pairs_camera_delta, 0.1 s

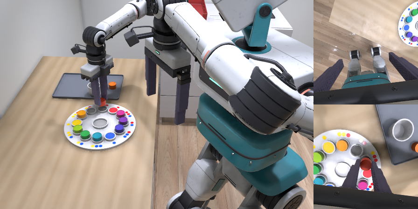R -214 -20 1246, -1 80 60, 51 -51 70, 31. L 20 -1 824, -2 80 59, -50 -52 69, 128. Base. Camera 790, 2 -80 -59

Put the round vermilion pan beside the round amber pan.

R: position x=+1 y=+2 z=+0 rotation rx=+0.0 ry=-0.3 rz=+0.0 grip=-30 | L: position x=+0 y=+0 z=+0 | base forward=+0 left=+0 turn_left=+0.0
